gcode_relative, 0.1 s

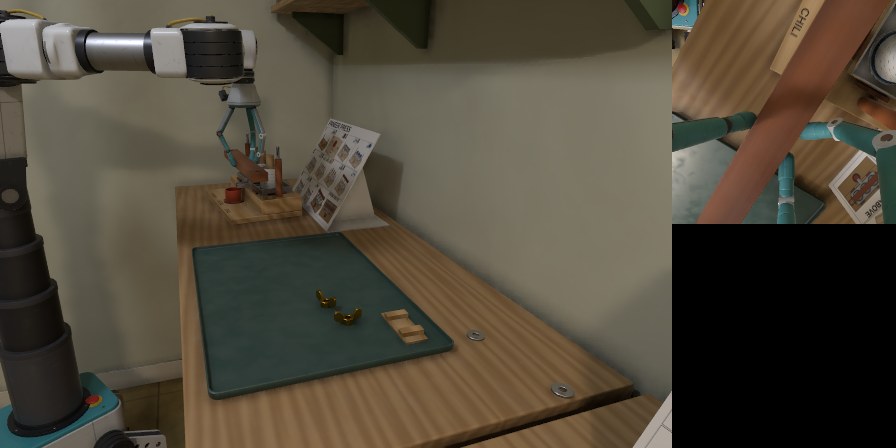R 505 -270 189, 0 -1 -100, 90 -43 0, 37, tips 0 -35 199, 15 13 198, -16 12 198. Base. Camera -258 -1252 426, 71 62 -32, 66 -75 1

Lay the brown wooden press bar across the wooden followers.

G91 G1 X12.9 Y17.7 Z7.5 A0.0 B0.0 C0.0 S22.6
